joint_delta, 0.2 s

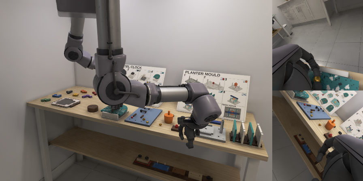R joints -5 -1 91 36 -77 -78, 359 -156 85, -1 2 -100, 30 95 2, 20, tips 15 22 108, 23 71 110, 5 43 74, -11 40 66, -27 38 59. L joints -17 27 83 64 -82 -101, 181 362 40, -18 2 -98, 2 100 2, 1, tips 14 -34 107, 22 -54 108, 5 -45 63, -12 -43 56, -28 -40 51. Torso joints 790. Base. Camera -83 -730 511, 34 89 -28, 94 -35 2

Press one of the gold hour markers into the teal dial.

R499501502500499501499t500500500i500500500m500500500r500500500l500500500 L505493489489498498499t504485494i499513493m500500500r500500500l500500500 B500500500
